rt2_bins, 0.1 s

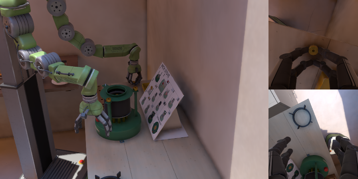R 551 -480 249, 0 0 -100, -100 -5 0, 119, tips 19 -67 146, 18 68 147, -18 67 147, -18 -68 147. L 494 407 15, 0 0 -100, 78 62 0, 18, tips 18 17 146, 18 -17 146, -18 -6 142, -18 6 142. Base. Camera 1011 -1473 1034, -23 84 -48, 97 25 -2

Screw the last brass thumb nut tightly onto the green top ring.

0 128 128 128 128 128 128 14 128 128 128 128 128 128 128 128 128 128 128 128 128 126 133 128 128 132 247 128 128 128 128 128 128 128 128 128 128 128 128 128 128 128
